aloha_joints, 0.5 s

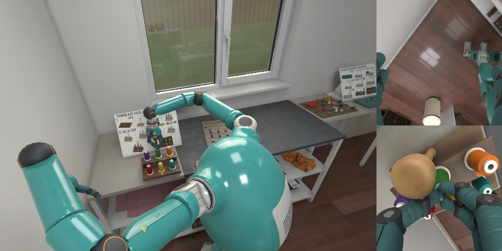R joints 115 43 -82 85 102 -86 -140, 521 -42 159, 0 0 -100, -89 -45 0, 0, tips 0 -7 144, 12 8 147, -12 8 147. L joints 68 128 -30 101 -55 105 -79, 314 484 359, 0 0 -100, 0 -100 0, 126, tips 0 75 145, 12 -74 147, -12 -74 147. Torso joints 433. Base. Camera -195 528 892, 52 -65 -56, -80 -60 -6
[1.179, 2.238, -0.520, 1.768, -0.958, 1.829, -1.383, 1.00, 0.000, 0.075, 0.145, 0.012, -0.074, 0.147, -0.012, -0.074, 0.147, 2.012, 0.749, -1.434, 1.490, 1.775, -1.500, -2.451, 0.00, 0.000, -0.007, 0.144, 0.012, 0.008, 0.147, -0.012, 0.008, 0.147, 0.433, 0.000, 0.000, 0.000]

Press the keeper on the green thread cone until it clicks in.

[1.179, 2.238, -0.520, 1.767, -0.958, 1.829, -1.383, 1.00, 0.000, 0.075, 0.145, 0.012, -0.074, 0.147, -0.012, -0.074, 0.147, 2.012, 0.749, -1.432, 1.488, 1.773, -1.503, -2.451, 0.00, 0.000, 0.004, 0.139, 0.012, -0.003, 0.142, -0.012, -0.003, 0.142, 0.433, 0.000, 0.000, 0.000]
